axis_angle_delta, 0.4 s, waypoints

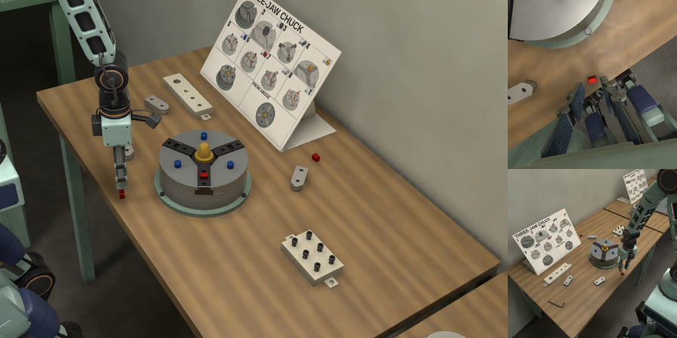R 327 -54 70, 1 -1 -100, -37 -93 0, 32. Base. Camera -74 -1066 1049, 46 60 -66, 83 -55 8

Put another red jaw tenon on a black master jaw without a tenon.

position: -0.2 0.1 -1.9; rotation: 0.54 0.33 0.78 0.5
base: 0.0 0.0 0.0
